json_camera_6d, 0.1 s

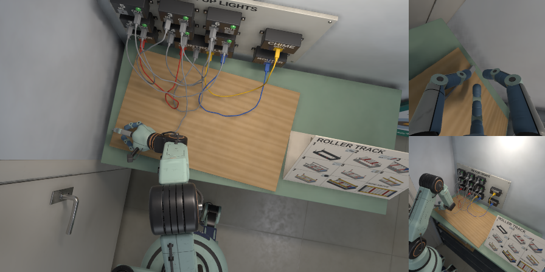R -295 -14 1092, -81 -20 55, -1 -93 -36, 26, tips 0 -21 146, 18 11 146, -19 11 146. Base. Camera 2015, 2 -8 -100
{"arm": {"position": [-0.295, -0.014, 1.092], "rotation": [-0.584, 0.298, -0.755, -0.010, -0.933, -0.360], "gripper": 0.026, "thumb": [0.000, -0.021, 0.146], "index": [0.018, 0.011, 0.146], "middle": [-0.019, 0.011, 0.146]}, "base": [0.000, 0.000, 0.000]}

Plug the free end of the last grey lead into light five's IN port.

{"arm": {"position": [-0.297, -0.013, 1.099], "rotation": [-0.576, 0.303, -0.760, -0.027, -0.935, -0.353], "gripper": 0.026, "thumb": [0.000, -0.021, 0.146], "index": [0.018, 0.010, 0.146], "middle": [-0.019, 0.011, 0.147]}, "base": [0.000, 0.000, 0.000]}
